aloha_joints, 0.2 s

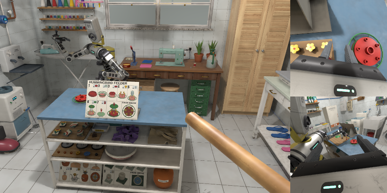R joints 59 26 3 99 -53 97 -25, 367 -153 446, -22 97 -7, 97 23 6, 110. L joints -30 45 48 113 -137 69 19, 348 595 76, 59 36 -73, 52 -85 0, 41. Torso joints 365. Base. Camera 952 2350 880, -50 -76 -42, -84 55 0
[-0.527, 0.787, 0.835, 1.966, -2.388, 1.197, 0.325, 0.38, 1.037, 0.451, 0.050, 1.719, -0.934, 1.698, -0.438, 1.00, 0.365, 0.000, 0.000, 0.000]

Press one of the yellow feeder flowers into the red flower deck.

[-0.502, 0.764, 0.822, 1.978, -2.519, 1.254, 0.470, 0.38, 1.037, 0.451, 0.050, 1.719, -0.934, 1.698, -0.439, 1.00, 0.365, 0.000, 0.000, 0.000]
